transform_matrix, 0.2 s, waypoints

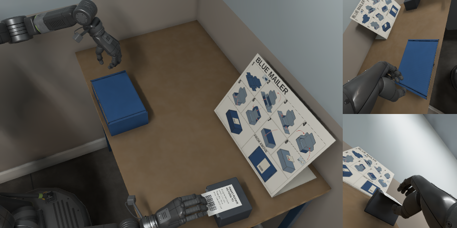R 632 -441 951, 90 -7 -44, 44 -4 90, 40, tips 15 20 124, 20 75 125, 4 76 125, -13 74 122, -27 77 110. L 542 202 1032, -20 16 -97, -75 61 26, 21, tips 15 -29 124, 21 -64 125, 4 -65 125, -13 -65 122, -28 -68 109. Base. Camera 385 -799 1941, 25 57 -78, 92 -40 0
right matrix: 0.075 0.437 0.896 0.632 0.997 -0.037 -0.066 -0.441 0.004 0.899 -0.439 0.951; gripper: 0.040; thumb: 0.015 0.020 0.124; index: 0.020 0.075 0.125; middle: 0.004 0.076 0.125; ring: -0.013 0.074 0.122; little: -0.027 0.077 0.110
left matrix: -0.633 -0.747 -0.202 0.542 -0.774 0.611 0.164 0.202 0.001 0.260 -0.966 1.032; gripper: 0.021; thumb: 0.015 -0.029 0.124; index: 0.021 -0.064 0.125; middle: 0.004 -0.065 0.125; ring: -0.013 -0.065 0.122; little: -0.028 -0.068 0.109
base: 0.000 0.000 0.000

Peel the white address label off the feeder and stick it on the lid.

right matrix: 0.076 0.438 0.896 0.645 0.997 -0.037 -0.067 -0.442 0.004 0.898 -0.440 0.946; gripper: 0.034; thumb: 0.015 0.023 0.124; index: 0.021 0.070 0.125; middle: 0.004 0.071 0.125; ring: -0.013 0.069 0.122; little: -0.027 0.074 0.110
left matrix: -0.633 -0.747 -0.202 0.542 -0.774 0.611 0.163 0.203 0.001 0.260 -0.966 1.032; little: -0.028 -0.067 0.109
